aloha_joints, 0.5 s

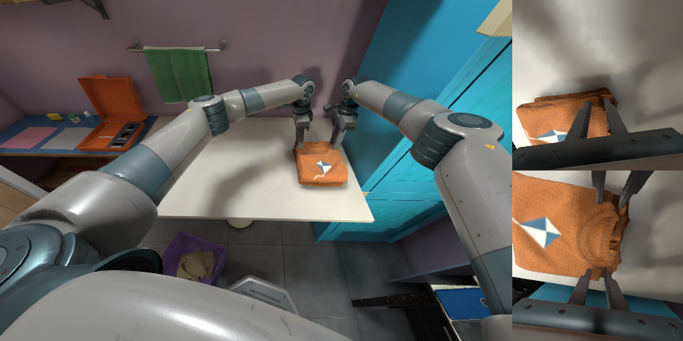R joints 87 8 -97 41 -90 84 -75, 809 -135 73, 2 -6 -100, 95 31 0, 32. L joints 80 10 -80 58 81 -84 -25, 762 19 74, 5 -15 -99, 95 30 0, 32. Torso joints 662. Base. Head 18 50. Camera 131 24 602, 61 20 -77, 31 -95 0
[1.399, 0.176, -1.395, 1.018, 1.414, -1.459, -0.445, 0.25, 1.526, 0.147, -1.698, 0.713, -1.566, 1.462, -1.310, 0.25, 0.662, 0.000, 0.000, 0.000, 0.312, 0.874]

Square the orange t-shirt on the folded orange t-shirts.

[1.394, 0.177, -1.396, 1.021, 1.411, -1.456, -0.435, 0.20, 1.525, 0.145, -1.698, 0.709, -1.565, 1.462, -1.312, 0.19, 0.662, 0.000, 0.000, 0.000, 0.313, 0.874]
